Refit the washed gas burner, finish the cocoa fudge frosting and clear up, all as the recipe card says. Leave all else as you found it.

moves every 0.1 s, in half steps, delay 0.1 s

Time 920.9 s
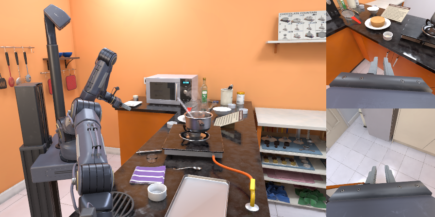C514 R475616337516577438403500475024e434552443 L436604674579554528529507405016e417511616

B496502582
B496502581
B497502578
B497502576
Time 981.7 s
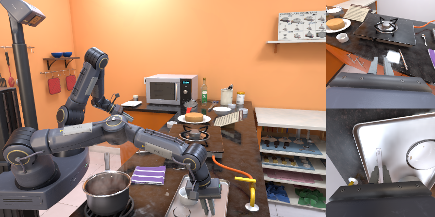C514 R539641432527596510408523531011e455573463 L453604601584554506503507400016e417510552

hold
hold
hold
hold
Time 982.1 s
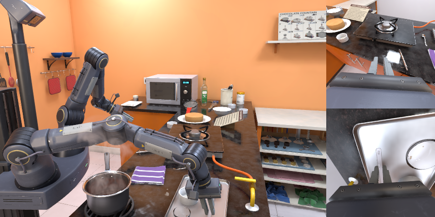C514 R539640432527596510408523531011e455573463 L453604601584554506503507400016e417510552

hold
hold
hold
hold
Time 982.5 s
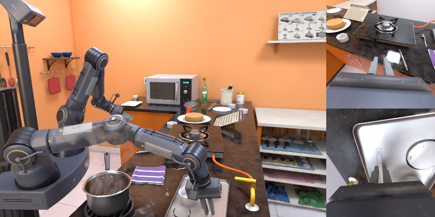C514 R539640432527596510408523531011e455573463 L453604601584554506503507400016e417510552

hold
R499498501500500500517 L497498500500500500540
L497498500500500500540
L499498499500500500540
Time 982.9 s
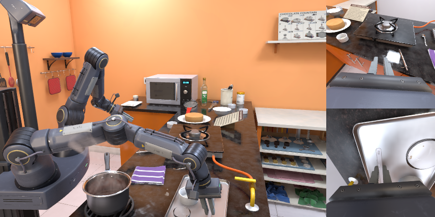C514 R539640432527596510408522531011e455573463 L453604601584555506503507400016e417510552

L499498499500500500540
L497500500500500500540
L497500500500500500540
L497498500500500500539
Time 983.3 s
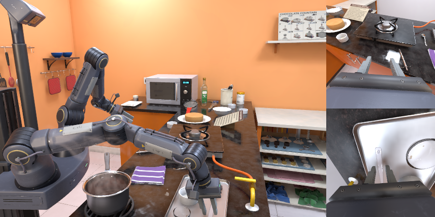C514 R539640432527596510408522531028e455573463 L453605601584555506503507400060e417510552

hold
hold
hold
R496494499 L502500504
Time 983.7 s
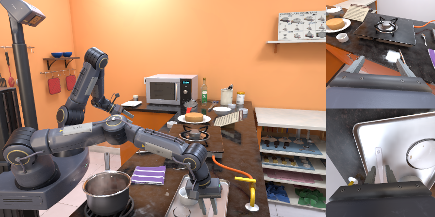C514 R539640432527596510408522531028e455573463 L453604601583555506503507400094e417510552

R496480499 L509506514500496500500
R496460499 L520514532499490501500
R491438498e493472505 L538522556497486503500
R481424494e491460510 L553526575496482504500
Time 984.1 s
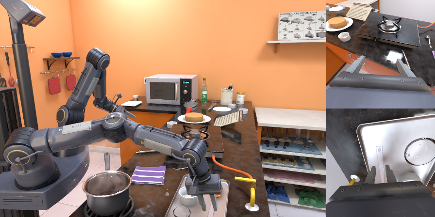C514 R538635432527596510408522531028e454570463 L456607606583555510507506400094e419511554

R464426492e487456523 L559526581495478506500
R448428483 L565522583495476506500
R435434479 L566518585496476504500
R427438477 L566516585496478504500
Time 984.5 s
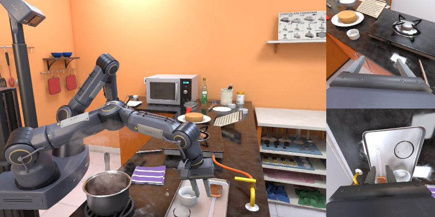C514 R530620429527596510408523531028e451560468 L470612623578559520522503403094e429518559

R422440475 L568514583496478504500
R424440477e471450523 L568514583496478504500
R424440477e471454520 L569512584497476506500
R431446478e474460514 L566512585497476506500
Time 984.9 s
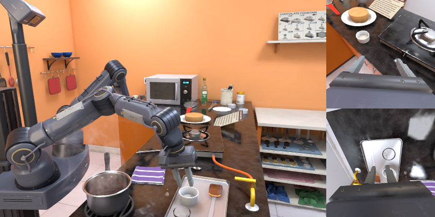C514 R515607425527596510408523531028e445547474 L485616641572563530537501407094e438527564

R445460483 L565510583496478504500
R466474490 L564510585496478504500
R484488494 L564508585497478506500e532560537
L564508585497476506500e536572535
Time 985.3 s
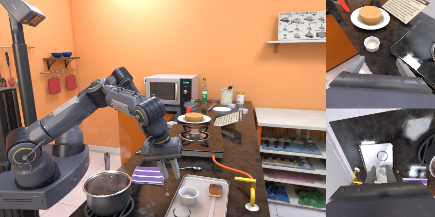C514 R505599422527596510408523531028e440540477 L499619659564567539552500415094e444536571

L564508585496478504500e534584539
L556504575496480504500
L539504555497484503500
L526500534500490503500
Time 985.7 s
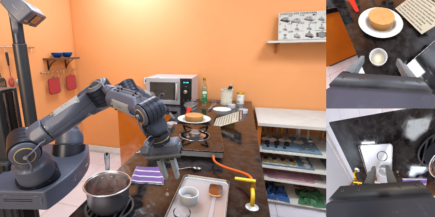C514 R505600422527596510408522531028e440540477 L512621676555570545564499423094e451553579

L509498514
hold
hold
L499496499
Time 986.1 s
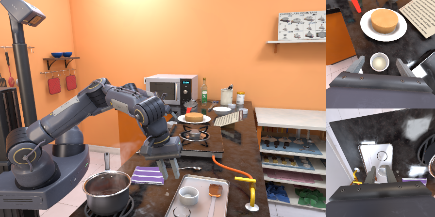C514 R505599422527596510408522531028e440540477 L514622679553571547567500425094e452559582

hold
hold
hold
hold
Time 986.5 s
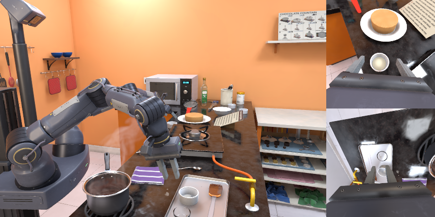C514 R505599422527596510408522531028e440540477 L515622679553571547566500425094e452559583

hold
R497500497
hold
hold
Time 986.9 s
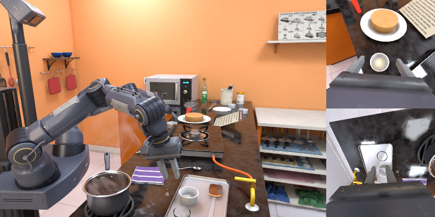C514 R505600422527596510408522531028e440540477 L515622679553571547566500425094e452559583

L499508499
L501522501
L503542506
L505554507
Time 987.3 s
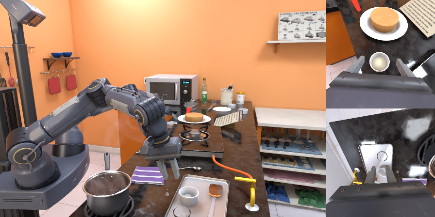C514 R505600422527596510408522531028e440540477 L515625679553571547566500425094e452560583

L506552505
L506544505e505542513
L504530504
L501522501
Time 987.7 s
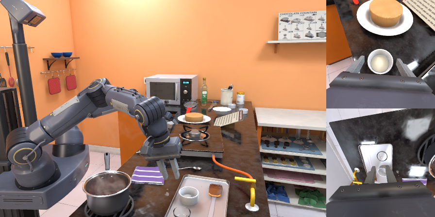C514 R505600422527596510408522531028e440540477 L517636681552571547566500425094e453568587

L500510500
hold
hold
hold
